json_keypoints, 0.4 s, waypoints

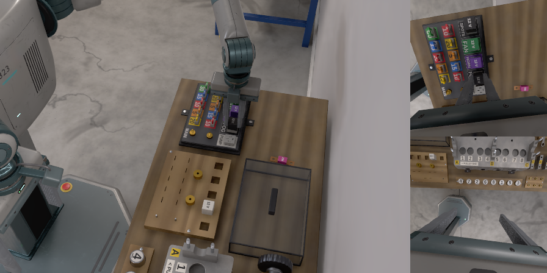R 382 -365 316, 0 0 -100, 0 -100 0, 128. L 585 240 35, -1 1 -100, 99 12 0, 27. Camera 798 -663 1085, -20 60 -77, 95 32 0
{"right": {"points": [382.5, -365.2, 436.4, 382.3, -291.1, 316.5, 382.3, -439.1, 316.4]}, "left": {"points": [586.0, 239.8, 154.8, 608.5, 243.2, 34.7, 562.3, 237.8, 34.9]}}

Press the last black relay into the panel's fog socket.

{"right": {"points": [382.3, -364.8, 435.8, 382.2, -290.7, 315.9, 382.3, -438.7, 315.8]}, "left": {"points": [585.5, 241.5, 154.0, 615.5, 245.2, 34.0, 555.3, 238.6, 34.1]}}
